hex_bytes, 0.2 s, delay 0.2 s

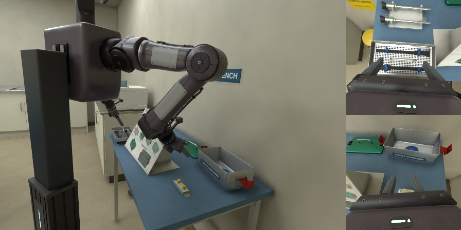R 70 346 785, 57 68 46, 63 0 -77, 41. L -375 380 1349, 44 87 20, 41 0 -91, 110. Base. Camera 506, 1 22 98, 100 -6 0

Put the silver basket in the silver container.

800800800800800800A0C7FB8028067F98057F9000800800800
